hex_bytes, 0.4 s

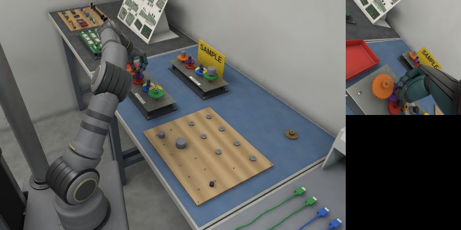R -130 591 992, 0 100 0, 81 0 58, 7, tips 13 29 104, 20 49 105, 5 48 105. Base. Camera 669, 1 64 77, 100 -1 0

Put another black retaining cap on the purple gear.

8008007FA800800800D708007B580A80584B80980083C808800800800
